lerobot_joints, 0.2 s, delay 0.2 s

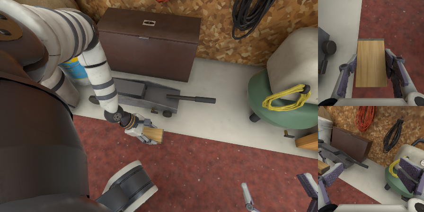R joints 127 44 29 106 79 -59 -37, 454 -84 355, 45 89 -7, 85 -40 34, 120. L joints 91 56 45 97 120 -35 -56, 304 250 95, 44 -38 -82, -66 -75 0, 59. Torso joints 55. Camera 210 54 767, 26 40 -88, 83 -55 0
{"right_j1.pos": 127.4, "right_j2.pos": 44.3, "right_j3.pos": 29.0, "right_j4.pos": 105.7, "right_j5.pos": 79.0, "right_j6.pos": -58.6, "right_j7.pos": -36.6, "right_grip.pos": 100, "left_j1.pos": 91.0, "left_j2.pos": 55.8, "left_j3.pos": 45.0, "left_j4.pos": 97.1, "left_j5.pos": 120.2, "left_j6.pos": -34.5, "left_j7.pos": -56.1, "left_grip.pos": 49, "t1.pos": 55.0}

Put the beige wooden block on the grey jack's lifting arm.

{"right_j1.pos": 127.4, "right_j2.pos": 44.3, "right_j3.pos": 29.0, "right_j4.pos": 105.8, "right_j5.pos": 79.0, "right_j6.pos": -58.5, "right_j7.pos": -36.6, "right_grip.pos": 100, "left_j1.pos": 100.3, "left_j2.pos": 75.6, "left_j3.pos": 42.3, "left_j4.pos": 113.5, "left_j5.pos": 124.7, "left_j6.pos": -34.4, "left_j7.pos": -58.8, "left_grip.pos": 41, "t1.pos": 55.0}
